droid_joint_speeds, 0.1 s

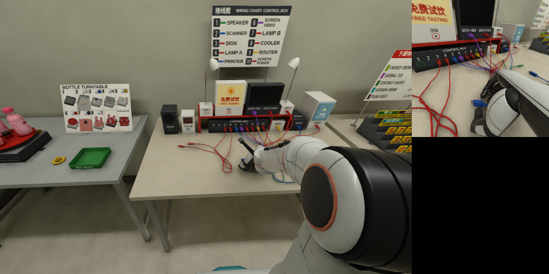R joints 13 1 134 -106 2 151, 613 -87 9, 37 33 -86, 66 -75 -1, 16, tips 24 40 154, 24 93 156, 9 62 105, -14 57 94, -30 56 84. Torso joints 341. Base. Head -3 37. Camera 28 152 622, 80 -4 -60, -5 -100 0

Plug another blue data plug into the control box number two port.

[-0.07, 0.04, 0.03, -1.40, 0.19, 1.29, 0.92, -0.010, -0.100, 0.034, -0.020, 0.090, 0.032, -0.003, 0.000, 0.050, -0.010, 0.000, 0.043, 0.001, -0.010, 0.041, 0.000, 0.000, 0.000, 0.00, 0.00, 0.00]
